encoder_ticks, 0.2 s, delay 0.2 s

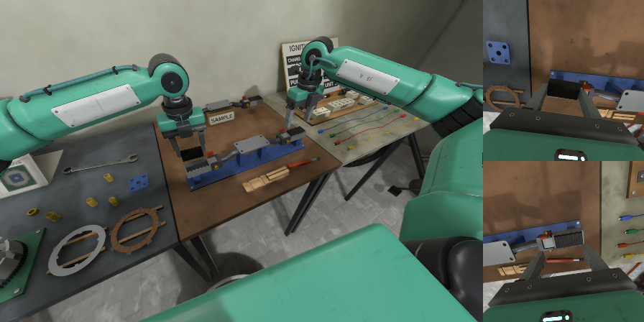R joints 104 65 -89 104 -81 101 -149, 550 -387 951, 0 0 -100, 15 -99 0, 78. L joints 97 19 -82 100 98 -99 86, 526 0 944, 1 0 -100, 7 -100 0, 63. Torso joints 481. Head -19 46. Camera 131 -28 1273, 66 -22 -72, -32 -95 0
3230,2783,1030,3226,1123,3197,357,78,3156,2261,1115,3183,3166,923,3027,63,481,1833,2570

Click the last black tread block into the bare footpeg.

3230,2782,1030,3226,1123,3198,358,78,3152,2260,1117,3223,3172,930,3115,54,480,1833,2570
